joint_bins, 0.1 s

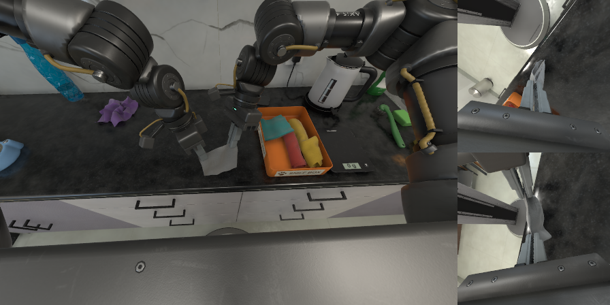R joints 105 17 -93 108 -68 33 75, 404 -29 154, -34 27 -90, 88 43 -20, 4. L joints 121 20 -108 130 -49 18 -41, 365 58 154, -10 -27 -96, 90 38 -20, 5. Torso joints 688. Base. Head -3 56. Camera 121 -4 522, 56 -3 -83, -5 -100 0

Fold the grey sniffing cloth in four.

126 130 132 137 129 125 146 2 127 129 126 128 132 133 118 15 128 128 128 128 128 128
